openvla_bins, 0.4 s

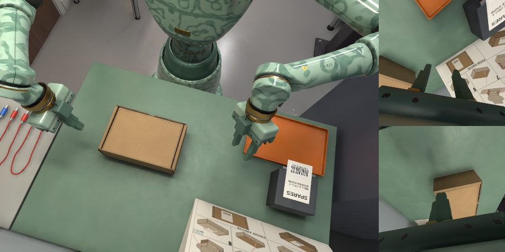R -304 -2 684, 27 44 86, 27 -89 37, 0. L 142 61 672, -16 72 67, 45 66 -60, 45. Base. Camera 1591, 6 -34 -94

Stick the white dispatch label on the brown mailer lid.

128 128 128 128 128 128 0 176 131 127 83 162 132 104 128 128 128
